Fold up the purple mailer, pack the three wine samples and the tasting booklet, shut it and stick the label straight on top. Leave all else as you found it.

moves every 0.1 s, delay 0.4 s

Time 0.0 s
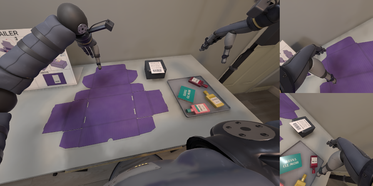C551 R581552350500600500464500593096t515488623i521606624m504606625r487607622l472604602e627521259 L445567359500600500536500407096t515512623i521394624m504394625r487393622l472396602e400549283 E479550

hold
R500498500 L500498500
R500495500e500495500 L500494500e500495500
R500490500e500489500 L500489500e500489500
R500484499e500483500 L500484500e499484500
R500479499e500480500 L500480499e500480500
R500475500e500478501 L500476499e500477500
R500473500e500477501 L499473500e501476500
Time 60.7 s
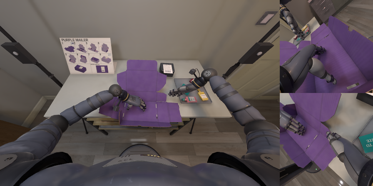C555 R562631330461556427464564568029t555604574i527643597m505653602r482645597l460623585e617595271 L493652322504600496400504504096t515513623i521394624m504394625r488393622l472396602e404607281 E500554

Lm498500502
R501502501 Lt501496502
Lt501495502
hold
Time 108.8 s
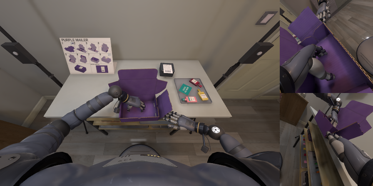C555 R555658296464591519419460541029t555604574i526642599m504653602r482645597l460621587e618597209 L492652320501600496400501499077t515501625i521411626m503407625r488406621l472405607e405611276 E500554

R513510491501511503500i501498502l500499500 Lt500493501i501500500
R518513486501517503500m502502499 Lt500492501i500502500m500501501
R519513483501518503500i500498503l500499501e486494458 Li500501500
R518509476501516502500i500498502 Lt500494501
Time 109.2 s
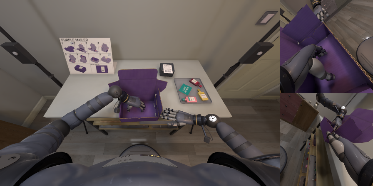C555 R553656300460591512413458525031t555604574i526647592m503651603r482645597l460624584e620600221 L492652320502600496400501499078t515501624i521409626m503407625r488406621l472405607e405611276 E500554

R516504469500511501500m501501499 Li500499500
R515498463500505499500i500499501m500501498
R516492463499500497500m499501498
R522487476496497494500
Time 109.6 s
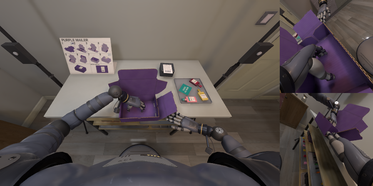C555 R560661294460589523423454544031t555604574i527645595m505654602r482645597l460623585e615599207 L492652320502600496400502499078t515501624i521410626m503407625r488406621l472405607e405611276 E500554

R529484493494496491500m499501498e520472500 Lt500493501i500501500
R533482502493495489500m500501498e518480506 Lt500492501
R534481504492495488500m500502497e511488505
R534481504492495488500e506495505
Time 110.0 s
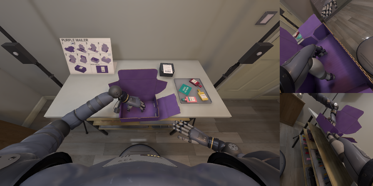C555 R568659278463590525425456549030t555604574i527644597m505653603r482645597l460623585e610591190 L492652320502600496400502499078t515501625i521409626m503407625r488406621l472405607e405611276 E500554

R531484503493495489500m500503497e504499506
R518491503496497493500e503500504
R506497502m500503496 Lt500493500
Rm500502497
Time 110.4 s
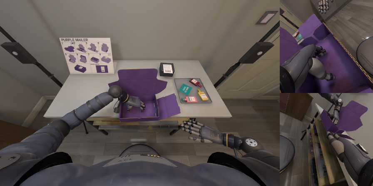C555 R583650277477596513416473546029t555604574i527644597m504651605r482645597l460623585e616582190 L492651320502600496400501499078t515501625i521410626m503407625r488406621l472405607e405611276 E500554

Rm500500499
Rm500499501 Lt500494501i500499500
Rm500499501 Lt500495501
Lm501501501
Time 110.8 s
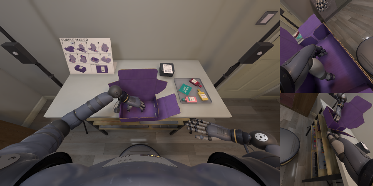C555 R590647278485598508412483544030t555604574i527644597m504654602r482645597l460623585e618582192 L492652320502600496400502499078t515501624i521410626m503407625r488406621l472405607e405611276 E500554

Lt500496501i500499500
hold
Li500499500
hold
Lt500493501i500501500
Rt504498502i500498503m500500501
Rt520479513i498489511m500493507r501497503
Rt520450532i496477520m500479516r502488511l502497504
Rt497422544i495470522m500462520r504474519l506491510
Rt452409538i497479514m500464515r504469519l510485515
